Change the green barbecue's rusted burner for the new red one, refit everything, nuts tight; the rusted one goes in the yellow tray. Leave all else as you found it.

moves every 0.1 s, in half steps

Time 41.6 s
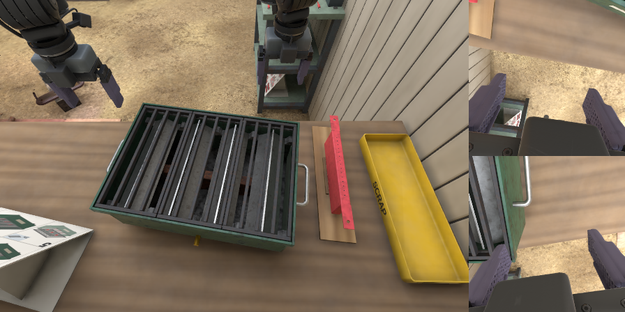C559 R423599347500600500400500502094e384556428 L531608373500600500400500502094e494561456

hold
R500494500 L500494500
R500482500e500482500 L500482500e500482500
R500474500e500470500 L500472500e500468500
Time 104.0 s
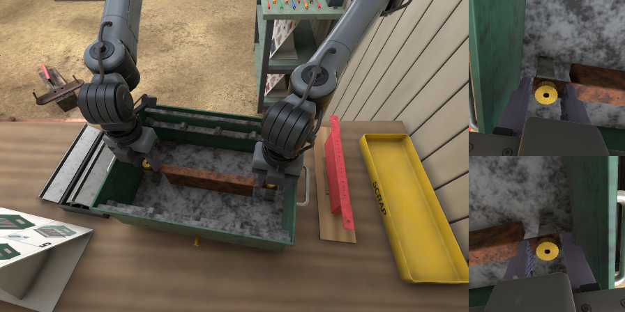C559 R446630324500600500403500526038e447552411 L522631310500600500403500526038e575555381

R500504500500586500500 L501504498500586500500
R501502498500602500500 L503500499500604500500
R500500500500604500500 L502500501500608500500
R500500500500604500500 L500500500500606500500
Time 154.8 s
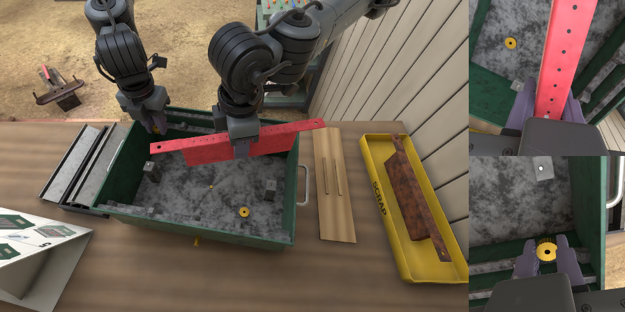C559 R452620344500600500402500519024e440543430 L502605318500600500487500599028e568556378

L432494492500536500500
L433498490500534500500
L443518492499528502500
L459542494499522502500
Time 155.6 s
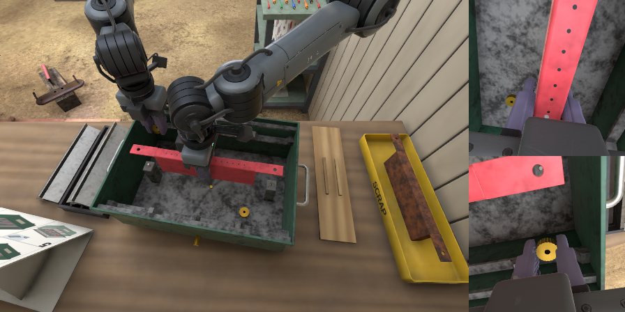C559 R452620344500600500402500519024e440543430 L484627316500600500519500598028e559554362

L503570499
L503546499
L500520500
hold
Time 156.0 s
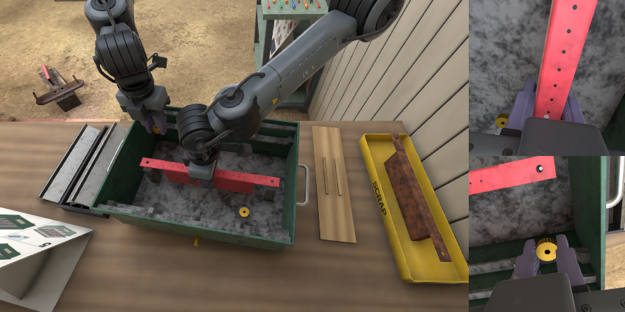C559 R452620344500600500402500518024e440543430 L485639316500600500518500598028e558553358

L501494498
hold
hold
hold
L498496499
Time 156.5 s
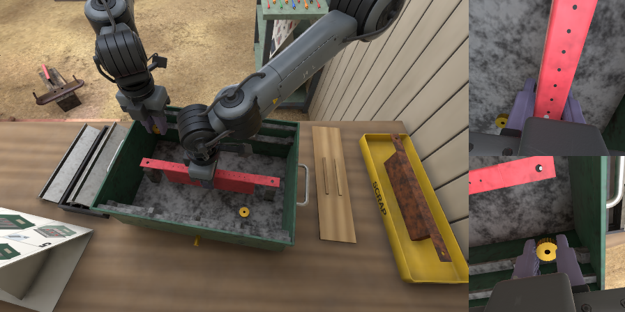C559 R452620344500600500402500519024e440543430 L485639316500600500518500598028e558553358

hold
hold
L498494499
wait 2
L498498499
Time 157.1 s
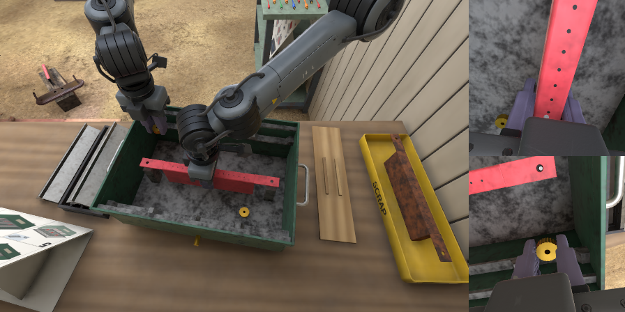C559 R452620344500600500402500519024e440543430 L485640316500600500518500598028e558553358

L496500500
L496502500
L498506499
L501508498
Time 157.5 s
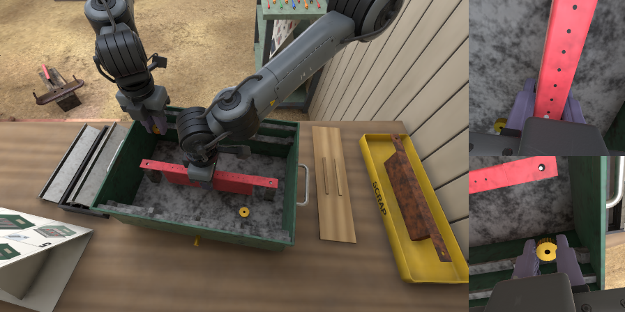C559 R452620344500600500402500518024e440543430 L484641316500600500518500598028e557553357

L500508500
L498508499
L498506499
hold
